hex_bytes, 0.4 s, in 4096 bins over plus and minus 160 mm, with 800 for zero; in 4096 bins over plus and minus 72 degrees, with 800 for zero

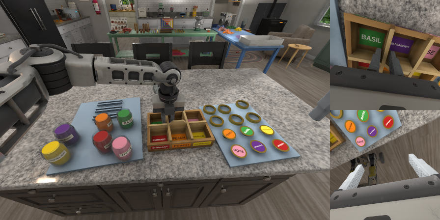R 375 179 179, 0 100 0, 99 0 -16, 110. L 11 381 355, 0 100 0, 99 0 10, 21. Base. Head 9 42. Camera 426, 0 67 75, 100 0 0

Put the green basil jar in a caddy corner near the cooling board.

8008008008008008000008386AB599800800800820800800800800800
